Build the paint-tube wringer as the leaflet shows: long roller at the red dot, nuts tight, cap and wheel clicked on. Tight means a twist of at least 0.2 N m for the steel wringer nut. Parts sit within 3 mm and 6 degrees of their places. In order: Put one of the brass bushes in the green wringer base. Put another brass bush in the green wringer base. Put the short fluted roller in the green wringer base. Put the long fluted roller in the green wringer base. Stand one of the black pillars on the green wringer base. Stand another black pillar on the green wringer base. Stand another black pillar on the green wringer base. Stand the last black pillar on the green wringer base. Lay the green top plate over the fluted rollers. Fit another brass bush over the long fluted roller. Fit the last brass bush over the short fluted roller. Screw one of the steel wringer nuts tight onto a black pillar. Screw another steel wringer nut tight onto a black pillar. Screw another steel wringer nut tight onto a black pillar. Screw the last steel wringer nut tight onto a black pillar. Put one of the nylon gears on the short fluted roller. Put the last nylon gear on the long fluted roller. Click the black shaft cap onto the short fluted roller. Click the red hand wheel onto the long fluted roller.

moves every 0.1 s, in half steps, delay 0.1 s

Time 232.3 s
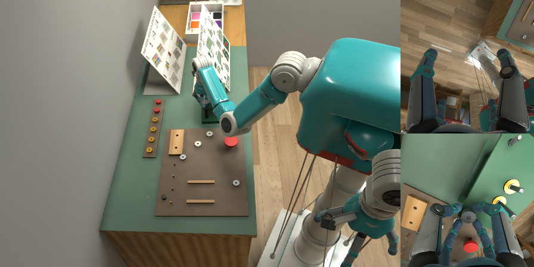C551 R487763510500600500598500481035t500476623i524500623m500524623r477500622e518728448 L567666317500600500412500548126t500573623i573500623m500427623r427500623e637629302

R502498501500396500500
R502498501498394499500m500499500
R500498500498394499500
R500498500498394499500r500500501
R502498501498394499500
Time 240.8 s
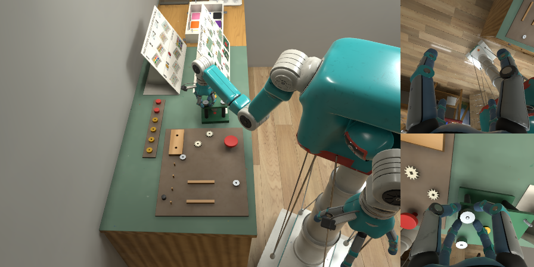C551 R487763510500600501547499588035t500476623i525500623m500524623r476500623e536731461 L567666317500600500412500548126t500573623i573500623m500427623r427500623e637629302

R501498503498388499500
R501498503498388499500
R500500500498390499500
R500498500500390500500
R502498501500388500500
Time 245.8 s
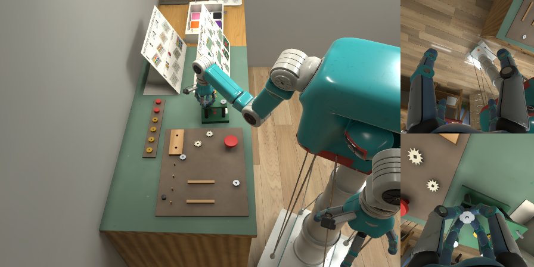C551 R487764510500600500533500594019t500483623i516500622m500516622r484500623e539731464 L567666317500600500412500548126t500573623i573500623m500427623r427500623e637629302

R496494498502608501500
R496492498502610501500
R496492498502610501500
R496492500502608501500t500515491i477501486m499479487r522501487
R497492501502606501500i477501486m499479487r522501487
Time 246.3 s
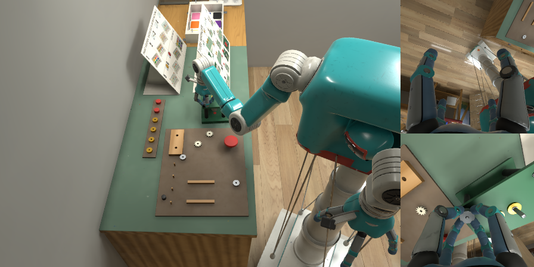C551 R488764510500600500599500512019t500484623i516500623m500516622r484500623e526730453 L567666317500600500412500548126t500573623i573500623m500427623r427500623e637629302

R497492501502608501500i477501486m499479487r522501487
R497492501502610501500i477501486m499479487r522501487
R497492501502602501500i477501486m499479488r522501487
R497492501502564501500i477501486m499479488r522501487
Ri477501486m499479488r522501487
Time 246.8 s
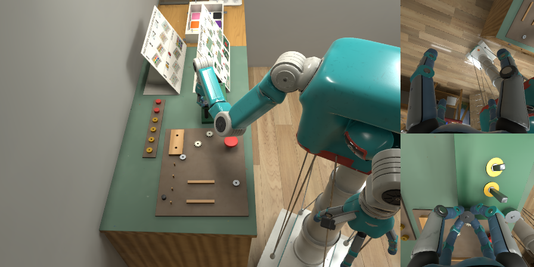C551 R488764510500600499568499427019t500483622i516500623m500516622r484500622e512725444 L567666317500600500412500548126t500573623i573500623m500427623r427500623e637629302

Ri477501486m498480488r521501487
Ri477501486m498480488r521501487
Rt500512494i482501490m499484492r517501491
R497492501500496500500t500504498i493500497m500494497r506500497
R497492501500492500500t500499500i501500500m500501500r499500500
R499492502499480502500t500498500i502500500m500502500r498500500e514508509
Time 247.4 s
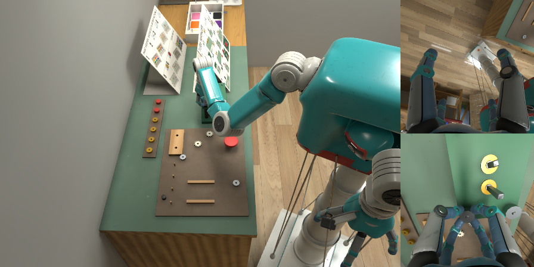C551 R487764510501600500566499425021t500482623i517500623m500517623r483500623e510724443 L567666317500600500412500548126t500573623i573500623m500427623r427500623e637629302

R499492502501464503500t500497500i503500500m500503500r497500500
R499496502500434500500t500496500i503500500m500503500r496500500
R500498500501406498500t500495500i506500500m500506500r493500500
R502498501500392500500t500496500i506500499m500506500
R502498501498390499500t500497500i504500499
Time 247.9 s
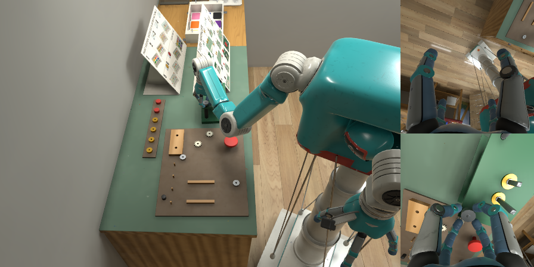C551 R487763510501600500596500472032t500477623i523500623m500522623r478500623e517727447 L567666317500600500412500548126t500573623i573500623m500427623r427500623e637629302

R502500501498392499500i501500500m500502500e554518540
R501500503500392500500
R502498501500392500500
R500498500498392499500
R502498501498390499500
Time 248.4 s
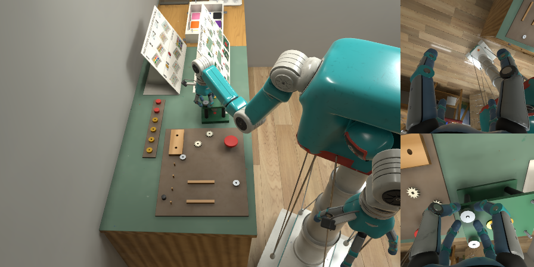C551 R487763510500600501575499567037t500475623i525500623m500525623r475500623e530732457 L567666317500600500412500548126t500573623i573500623m500427623r427500623e637629302

R502498501498392499500
R502498501498392499500
R499498502498392499500
R499498502498392499500
R502500501498392499500
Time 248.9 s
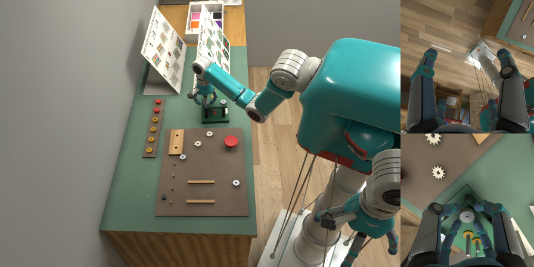C551 R487763510500600500494500600037t500475623i525500623m500525623r475500623e542730468 L567666317500600500412500548126t500573623i573500623m500427623r427500623e637629302

R502500501498392499500
R502498501500392500500
R500498500500392500500
R500498500498392499500
R499496502498392499500
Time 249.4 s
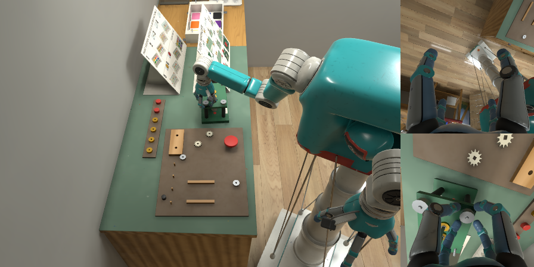C551 R487763510500600501412500548037t500475623i525500623m500525623r475500623e552725481 L567666317500600500412500548126t500573623i573500623m500427623r427500623e637629302

R501498503498392499500
R502498501498390499500
R500498500498390499500e514468535
R500498500498390499500
R502498501498392499500
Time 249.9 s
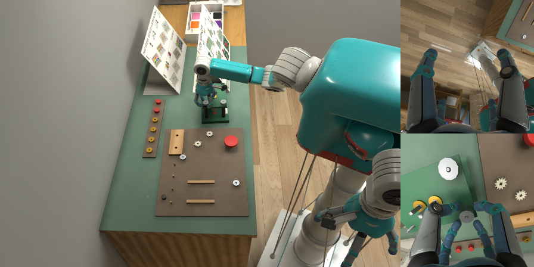C551 R487763510500600500413500452037t500475623i525500623m500525623r475500623e557716493 L567666317500600500412500548126t500573623i573500623m500427623r427500623e637629302

R502498501498392499500
R502498501500390500500e505464531
R499498502500392500500
R500498500498392499500
R502496501499392497500e499464526
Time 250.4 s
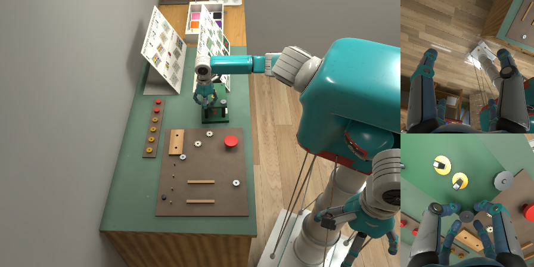C551 R487763510500600500505500400037t500475623i525500623m500525623r475500623e559706502 L567666317500600500412500548126t500573623i573500623m500427623r427500623e637629302

R502498501500392500500
R500498500500390500500
R500498500498400499500e493468519
R502498501498436499500
R499498502500476500500
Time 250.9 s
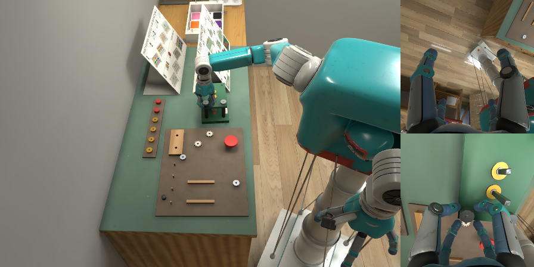C551 R487763510500600500580500440037t500475623i525500623m500525623r475500623e558696508 L567666317500600500412500548126t500573623i573500623m500427623r427500623e637629302

hold
hold
R502498501500502500500t500503500i496500500m500497500r503500500
Rt500504500i495500500m500496500r504500500
R502496501500504500500t500504500i495500500m500496500r504500500
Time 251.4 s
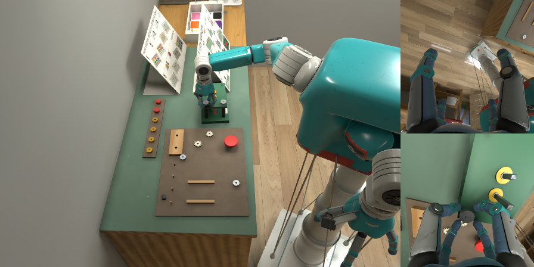C551 R487763510500600500586500449035t500476623i524500623m500524623r476500623e558695509 L567666317500600500412500548126t500573623i573500623m500427623r427500623e637629302

R500498500500508500500t500504500i495500500m500496500r504500500
R500498500500512500500t500504500i495500500m500496500r504500500
R500498500500520500500t500504500i495500500m500496500r504500500
R500498500500534500500t500499500i495500500m500495500r504500500
R501498498500552500500i500500499m500495500r500500501
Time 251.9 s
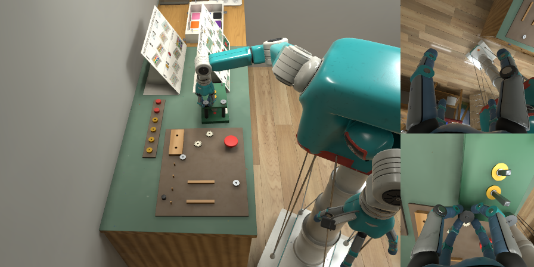C551 R487763510500600500581500441025t500481623i518500624m500519623r480500623e558695508 L567666317500600500412500548126t500573623i573500623m500427623r427500623e637629302

R500498500499576502500i500500499m500495500r499500500e504530482
R500498500501596503500t500508497i488500494m500491495r511500495
R500498500502606501500t500515493i478500489m500482489r521500489
R497498501502608501500t500521489i471500482m500474482r528500482e497538472
R497496501500608500500
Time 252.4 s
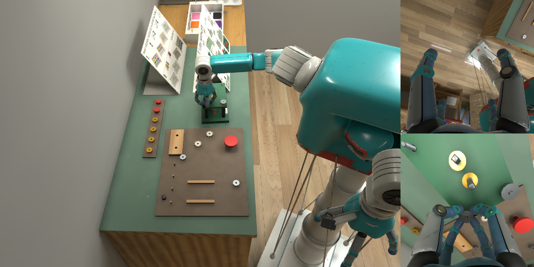C551 R487763510500600500521500402021t500482623i516500623m500516623r482500623e559703504 L567666317500600500412500548126t500573623i573500623m500427623r427500623e637629302

R499496502501608503500i472500482m500474483r527500483
R499496502502608501500e495540467
R499496502502608501500
R499496502500608500500
R499496502501608503500
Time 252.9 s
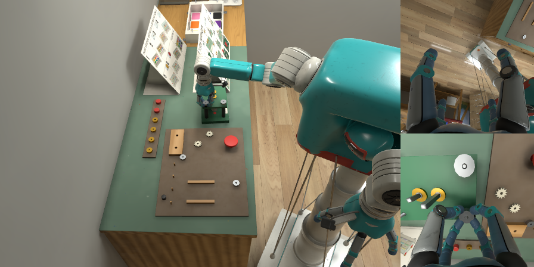C551 R487763510500600500422500437019t500483622i515500622m500515622r483500622e558713495 L567666317500600500412500548126t500573623i573500623m500427623r427500623e637629302

R500496500501608503500e486536458
R502496501502608501500
R502496501500608500500
R502494501500606500500
R502494501502606501500
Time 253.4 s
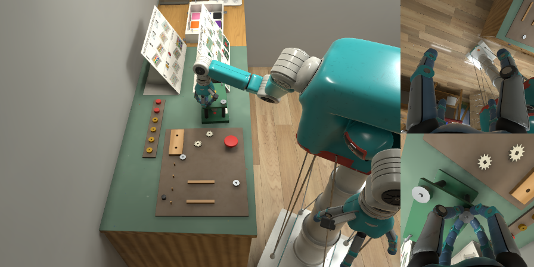C551 R487763510500600500402500522019t500483622i515500622m500515622r483500623e554722485 L567666317500600500412500548126t500573623i573500623m500427623r427500623e637629302

R502494501502608501500e470528451
R503494499502608501500
R501494498502608501500
R501494498502608501500
R501494498501606503500i472501482r527501483
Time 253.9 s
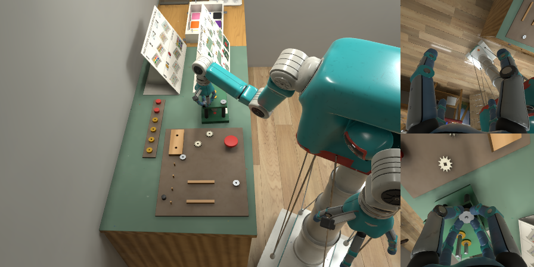C551 R487764510500600500465500594019t500483622i515500622m500515622r483500623e546729473 L567666317500600500412500548126t500573623i573500623m500427623r427500623e637629302

R501494498501606503500i472501482r527501483
R501494498500608500500i472501482m500475484r527501483
R499494497500608500500i472502482r527502483
R499494497502608501500i472502482r527502483
R499492497502610501500i472502481r527502482
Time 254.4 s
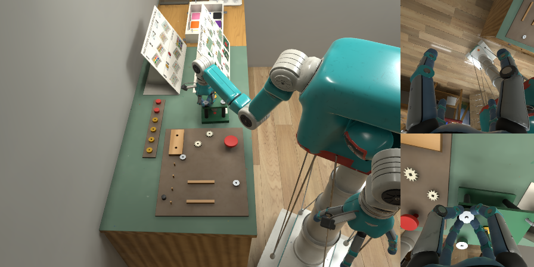C551 R487764510500600500566500575019t500483622i516500623m500516622r483500623e535731461 L567666317500600500412500548126t500573623i573500623m500427623r427500623e637629302

R499492497502602501500i472502481r527502483
R499494497500564500500i471502481r527502483
R497494497500526500500i471502481r527502483
R496494494t500520488i473502482r528502482
Ri475502483m499478485r529502482
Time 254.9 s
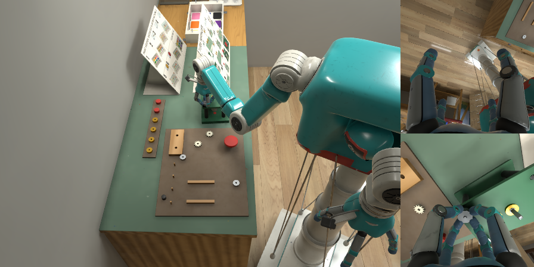C551 R488764511501600500597499525019t500481623i514500622m500514622r481500623e526731454 L568666318500600500412500548126t500573623i573500623m500427623r427500623e637629302

Rt500516492i480502488m499483490r523502488
R494494493499498502500t500506498i493501497m500494497r508501497
R494494493499492502500t500499500i501500500m500501500r499500500
R494494493500480500500t500498500i502500500m500502500r498500500
R494496493500464500500t500497499i502500499m500502499r497500499
R495496496500440500500t500496500i502500499m500502499r496500500
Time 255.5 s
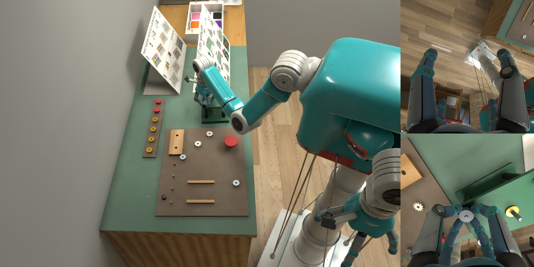C551 R488763510501600500594499534025t500479623i518500624m500518623r480500623e527731454 L567666317500600500412500548126t500573623i573500623m500427623r427500623e637629302

R496496498500418500500t500496500i506500499m500507499r495500500
R499496502500410500500i507500499m500508499
R501498503500410500500i506500500m500507500
R499498502498410499500i503500501m500503501
R500498500498410499500m500500501
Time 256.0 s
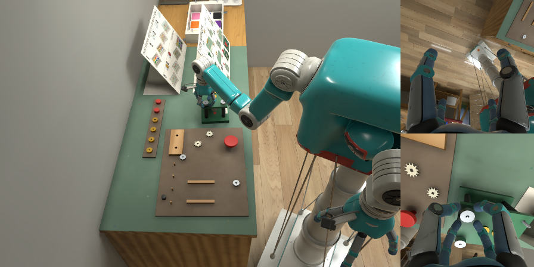C551 R487763510501600501546499589038t500475623i525500622m500526622r475500623e535731461 L567666317500600500412500548126t500573623i573500623m500427623r427500623e637629302

R502498501498410499500
R502498501497410501500
R502498501498412499500
R500498500500418500500
R500498500500448500500
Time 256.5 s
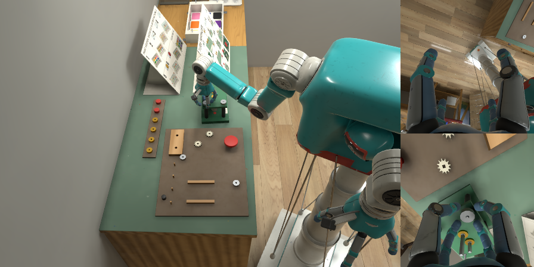C551 R487763510500600500473500596038t500475623i526500623m500526623r474500623e545729471 L567666317500600500412500548126t500573623i573500623m500427623r427500623e637629302

R500498500500480500500
hold
hold
Rt500504500i495500500m500496500r504500500
R501498503499504502500t500505500m500495500r505500500
R502498501499506502500i494500500m500495500r505500500
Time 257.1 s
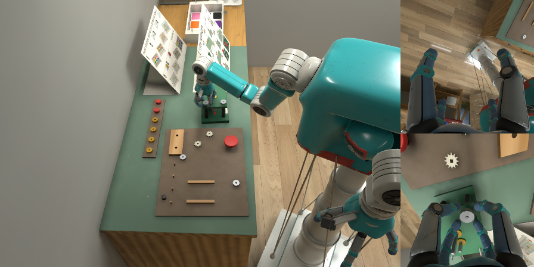C551 R487763510500600501451499587036t500475623i525500623m500525623r475500623e547728474 L567666317500600500412500548126t500573623i573500623m500427623r427500623e637629302

R500498500498508499500t500505500i494500500m500495500r505500500
R500498500500512500500t500505500i494500500m500495500r505500500
R500498500500518500500t500505500i494500500m500495500r505500500
R500498500500534500500t500499500i494500500m500497500r501500500
R500498500500548500500t500504497i492500496m500492496r508500496
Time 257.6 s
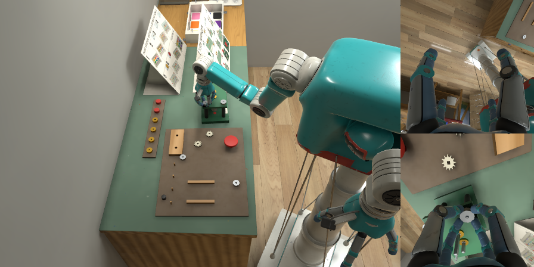C551 R487763510500600500458500591024t500482623i518500624m500519623r480500624e546729473 L567666317500600500412500548126t500573623i573500623m500427623r427500623e637629302

R500500500500550500500t500512494i482500490m500481490r520500490
R502498501500542500500t500518490i474500482m500473483r528500483
R504498502500526500500t500518490i473500482m500471482r530500481
Rm500472482
R502496501r528500482
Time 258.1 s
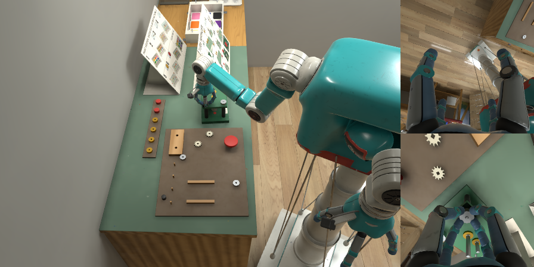C551 R487763510500600500495500600019t500485622i515500623m500517623r482500623e542730469 L567666317500600500412500548126t500573623i573500623m500427623r427500623e637629302

Rm500473483
Rt500513493i479500488m500479488r522500488
R503496499500498500500t500505498i493500497m500492497r508500497
R502496501500494500500t500499500i501500500m500501500r499500500
R502498501500482500500t500498500i502500500m500502500r498500500
R502498501500466500500t500497500i503500500m500503500r497500500
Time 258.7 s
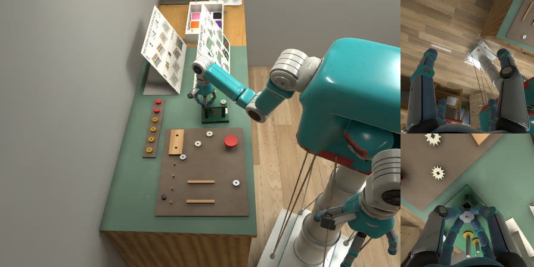C551 R487763510500600500493500600022t500484622i516500623m500519623r481500623e543730469 L567666317500600500412500548126t500573623i573500623m500427623r427500623e637629302

R502498501500442500500t500496499i503500499m500503499r496500499
R500498500500422500500t500493500i508500499m500505499r495500499
R500498500500412500500i507500500m500504500r496500500
R502498501498410499500t500497501i505500500
R502498501498410499500t500499501
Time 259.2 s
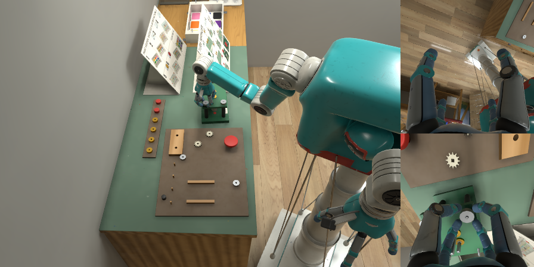C551 R487763510500600500440499580034t500476622i523500623m500524622r476500623e548727476 L567666317500600500412500548126t500573623i573500623m500427623r427500623e637629302

R500498500500410500500
R499498502500410500500
R499498502498412499500
R502498501499410497500
R502498501500416500500
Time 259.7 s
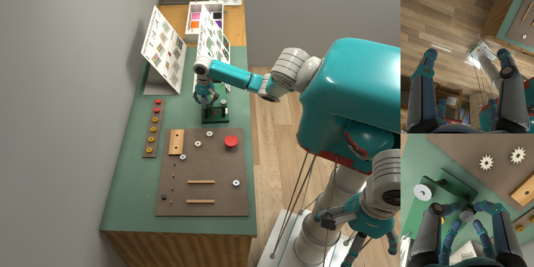C551 R487763510500600500402500518036t500475623i525500623m500525623r475500623e555721487 L567666317500600500412500548126t500573623i573500623m500427623r427500623e637629302

R500498500500448500500
R500498500
hold
hold
Rt500505500i496500500m500495500r505500500
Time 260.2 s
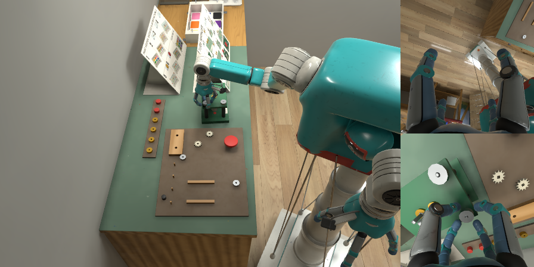C551 R487763510500600500405500470036t500475623i525500623m500525623r475500623e557717491 L567666317500600500412500548126t500573623i573500623m500427623r427500623e637629302

hold
R502498501500504500500t500505500i496500500r505500500
R500498500500508500500t500505500i496500500m500495500r505500500
R500498500500512500500t500505500i496500500m500495500r505500500
R500498500499518502500t500501500i496500500m500495500r501500500
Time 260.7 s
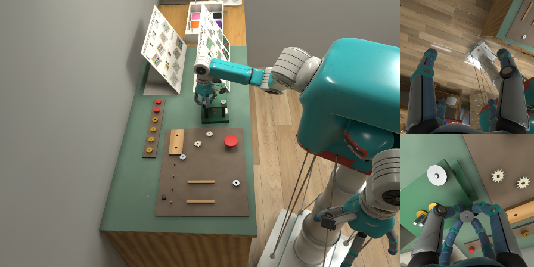C551 R487763510500600500403500474025t500481624i520500623m500519623r480500624e556717491 L567666317500600500412500548126t500573623i573500623m500427623r427500623e637629302

R500498500499534502500t500500499i496500500m500500499e493516481
R500498500500548500500i495500500m500500499
R500498500500550500500i495500500
R500498500500542500500t500501500i499500500m500499500r503500499
R502498501500526500500t500507497i491500495m500490496r511500495
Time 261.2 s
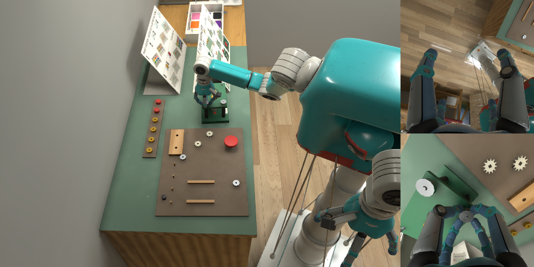C551 R487763510500600500400500509024t500481623i516500624m500519623r480500624e555721487 L567666317500600500412500548126t500573623i573500623m500427623r427500623e637629302

Rt500512495i484500491m500483492r518500491
Rt500510495i485500492m500485493r516500492
Rt500511495i483500491m500483492r518500491
Rt500513494i481500489m500481490r521500489
Rt500514492i478500487m500478487r523500487
Rt500516491i476500485m500476485r526500485
Rt500518490i474500483m500474483r528500483
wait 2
R502494501500498500500t500509496i486500493m500486493r515500493
R502496501500492500500t500499500i499500500m500499500r501500500
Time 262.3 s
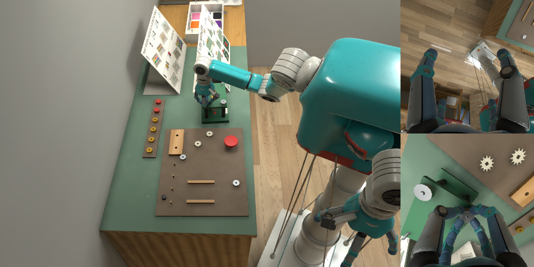C551 R487763510500600500401500516019t500484622i515500623m500516622r483500623e554721486 L567666317500600500412500548126t500573623i573500623m500427623r427500623e637629302

R502496501500480500500t500498500i501500500m500501500r499500500
R502496501500464500500t500497500i502500500m500502500r497500500
R500498500500434500500t500497499i503500499m500503499r497500499
R500498500500406500500t500495500i508500499m500505499r494500499
R502498501498392499500t500495501i508500500m500506500r495500500e512466536
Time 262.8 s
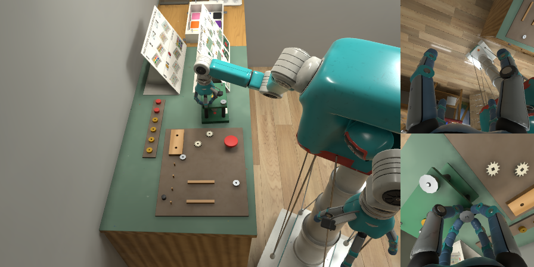C551 R487763510500600500400500496025t500481623i518500623m500519623r480500623e556719489 L567666317500600500412500548126t500573623i573500623m500427623r427500623e637629302

R502498501499398497500t500496501i506500501
R499498502500436500500
R499498502500476500500
hold
hold
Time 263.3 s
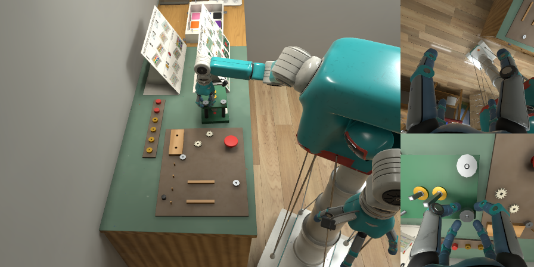C551 R487763510500600500431500427036t500475623i525500623m500525623r475500623e558712496 L567666317500600500412500548126t500573623i573500623m500427623r427500623e637629302

Rt500504500i495500500m500497501r504500500
R502498501500502500500t500505500i494500500m500496501
R502498501500506500500t500505500i494500500m500496500r505500500
R500498500500508500500t500505500i494500500m500494500r505500500
R500498500500512500500t500505500i494500500m500494500r505500500
R500498500500518500500t500505500i494500500m500495500r505500500
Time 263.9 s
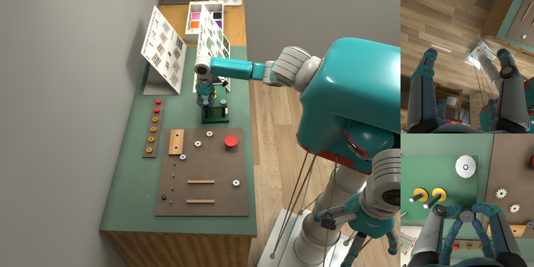C551 R487763510500600500429500430027t500481623i519500624m500521623r479500623e558712496 L567666317500600500412500548126t500573623i573500623m500427623r427500623e637629302

R500498500499534502500t500501500m500494500r503500500
R500498500499548502500t500507496i488500494m500489494r511500495
R500498500500550500500t500515491i478500486m500479487r521500488
R500498500500542500500t500521487i471500480m500472481r529500481
R500498500502526501500
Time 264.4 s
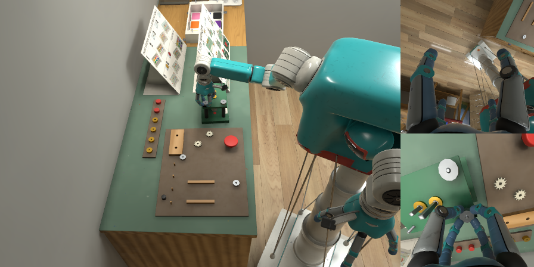C551 R487763510500600499410500456021t500483623i516500624m500517623r482500623e557715493 L567666317500600500412500548126t500573623i573500623m500427623r427500623e637629302

Ri473500481m500473483
R499496502500504500500i473500482
Rt500519489
R498496504500506500500
R499496502500526500500e493512486
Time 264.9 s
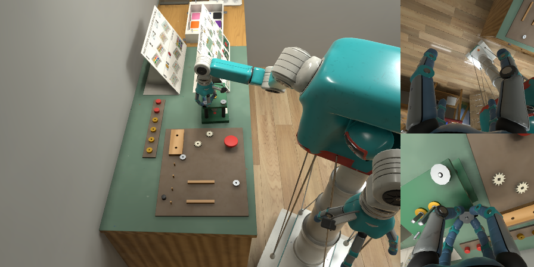C551 R488763510500600500406500466020t500484623i514500623m500517623r481500623e557716492 L567666317500600500412500548126t500573623i573500623m500427623r427500623e637629302

R499496502500550500500
R497496503501574503500
R495496506502592501500t500515491i476500484m499471482r530500481
R497496507502602501500i478500485m499472481
R498496504502604501500t500517490i476500484m498472481r530500480
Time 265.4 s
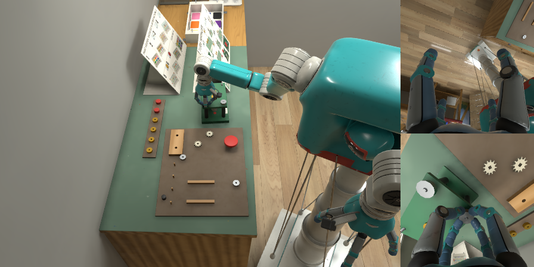C551 R488763510500600500401500514019t500485622i513500622m500517623r481500623e555721486 L567666317500600500412500548126t500573623i573500623m500427623r427500623e637629302

R499496502502604501500t500519489i474500483m498473482r529500481e471530453
R499496502500596500500m498473483
R501496507502562501500t500516490i476500484m498472482
R507496508500526500500i480500487m498472482
R506496505500508500500t499517490m497472482r533500479
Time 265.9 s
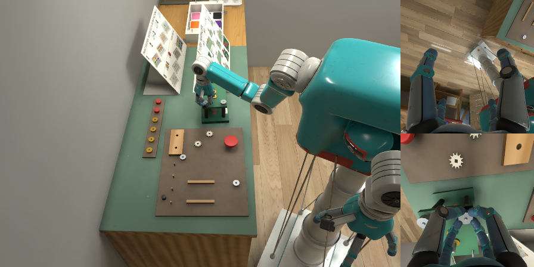C551 R487763509500600500441500581019t500485622i511500621m500517623r479500624e548727476 L567666317500600500412500548126t500573623i573500623m500427623r427500623e637629302

Rt499517490i478500486m497472482
R505496504501506498500t499517490i477500485m497472482
R505496504500524500500t499517490m497472482r530500480
R505496504502548501500t499517490m496472482r531500480
R503496503502574501500t499518490m496472482
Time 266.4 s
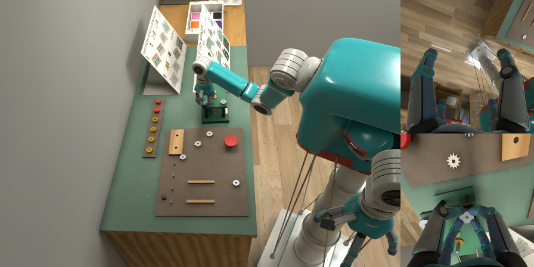C551 R487763510500600500449500586019t500485622i513500622m500517623r481500623e548728475 L567666317500600500412500548126t500573623i573500623m500427623r427500623e637629302

R503496503500592500500t499518490m496472482r530500480
R501496503500600500500t499518489m496472482
R506498505501602498500t499515491i477501485m496470481r530501480
R509500504500604500500t499514491i481501488m496471481r532501479
R504506500500596500500t500513492i476500484m500475484r526500484
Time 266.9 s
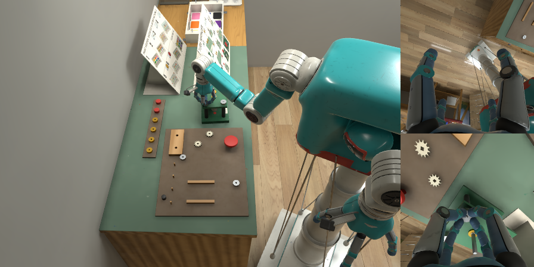C551 R487762510499600500525500597012t500489620i512500621m500515622r483500622e540731466 L567666317500600500412500548126t500573623i573500623m500427623r427500623e637629302

R503506497499562497500
R503508497499524497500
hold
hold
Rt500515491i475500483
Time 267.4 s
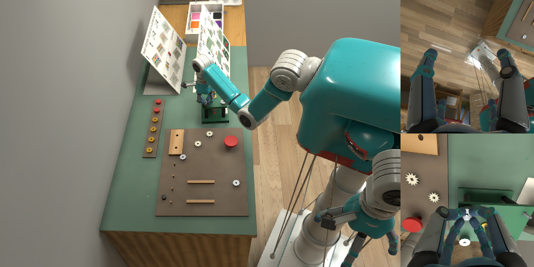C551 R487761510500600501565499576014t500488621i513500622m500515622r483500622e534731461 L567666317500600500412500548126t500573623i573500623m500427623r427500623e637629302

Rt500509494i483500489m500482489r519500489
Rt500497499i498500497m500497497r504500497
Rt500489502i510500501m500508501r494500501
Rt500487502i512500501m500510501r492500501
R501506498t500488503i513500503m500512503r490500503
Rt500496501i512500503m500507502
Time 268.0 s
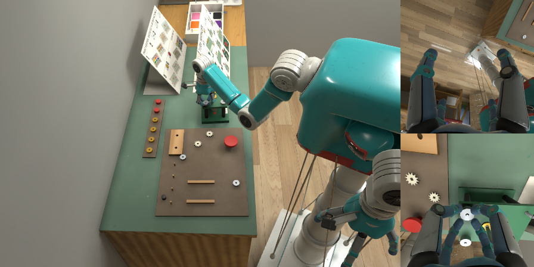C551 R488762510500600501565499576031t500477623i520500622m500521622r479500622e534731460 L567666317500600500412500548126t500573623i573500623m500427623r427500623e637629302

Ri504500501m500502500r498500500
Ri499500500m500499500
hold
hold
R500490500m500501500r499500500
R495476506503500503500m500501500e525494536
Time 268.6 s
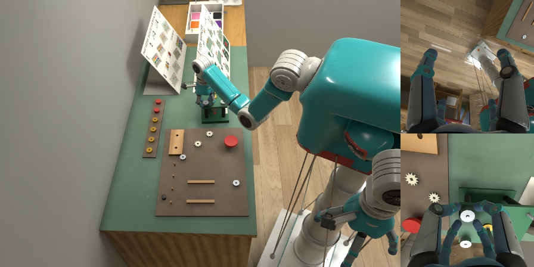C551 R487763510500600500565500576036t500475623i525500623m500525623r475500623e534731460 L567666317500600500412500548126t500573623i573500623m500427623r427500623e637629302

R497472503501498503500e575478594
R503472493498494499500e574472596
R502466481496486498500e551468576
R484464459498474499500e524472553
R471472438498466499500i501500500e509478537
